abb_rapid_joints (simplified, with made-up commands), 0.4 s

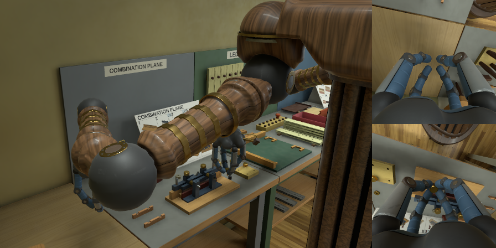R joints 26 71 -104 126 66 -91 33, 429 26 109, 0 0 -100, 37 93 0, 17, tips 0 -19 178, 18 0 178, 0 18 178, -19 0 178. L joints 107 79 -99 125 75 -89 82, 399 573 170, 0 0 -100, -47 -88 0, 25, tips 0 22 179, 23 0 179, 0 -23 179, -22 0 179. Torso joints 396. Base. Camera -451 874 728, 76 -55 -33, -58 -81 1
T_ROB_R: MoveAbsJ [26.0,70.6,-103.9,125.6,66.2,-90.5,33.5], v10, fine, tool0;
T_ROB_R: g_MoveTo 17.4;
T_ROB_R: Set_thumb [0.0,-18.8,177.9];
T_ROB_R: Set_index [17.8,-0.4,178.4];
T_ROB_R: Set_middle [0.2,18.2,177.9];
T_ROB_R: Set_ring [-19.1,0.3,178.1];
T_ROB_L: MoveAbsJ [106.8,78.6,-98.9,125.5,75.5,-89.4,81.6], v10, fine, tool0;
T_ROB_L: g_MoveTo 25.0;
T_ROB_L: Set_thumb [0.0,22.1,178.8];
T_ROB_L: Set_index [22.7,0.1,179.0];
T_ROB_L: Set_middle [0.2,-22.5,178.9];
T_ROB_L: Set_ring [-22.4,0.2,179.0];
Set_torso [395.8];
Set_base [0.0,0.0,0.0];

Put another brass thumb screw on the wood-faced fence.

T_ROB_R: MoveAbsJ [12.6,71.5,-97.0,115.7,70.1,-91.7,32.3], v300, fine, tool0;
T_ROB_R: g_MoveTo 2.4;
T_ROB_R: Set_thumb [0.0,-4.8,169.5];
T_ROB_R: Set_index [-3.4,-0.4,165.2];
T_ROB_R: Set_middle [0.1,-2.0,165.5];
T_ROB_R: Set_ring [2.1,0.0,165.6];
T_ROB_L: MoveAbsJ [106.8,78.7,-98.9,125.6,75.5,-89.4,81.6], v10, fine, tool0;
T_ROB_L: g_MoveTo 25.2;
T_ROB_L: Set_thumb [0.0,22.4,179.0];
T_ROB_L: Set_index [22.6,0.1,179.0];
T_ROB_L: Set_middle [0.2,-22.4,179.0];
Set_base [0.2,0.1,0.0];
